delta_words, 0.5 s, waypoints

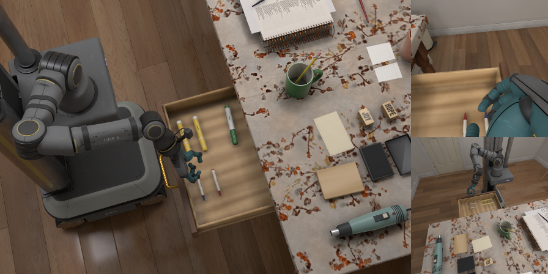R -74 1578 504, 68 71 20, -12 38 -92, 11, tips 14 23 90, 14 56 92, 5 37 62. Camera 2372, -4 94 35, 100 4 0

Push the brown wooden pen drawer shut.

R left 86 down 59 near 80 tipaway 5 cw 10 tipleft 10 open 1t500500500i501500500m500500500
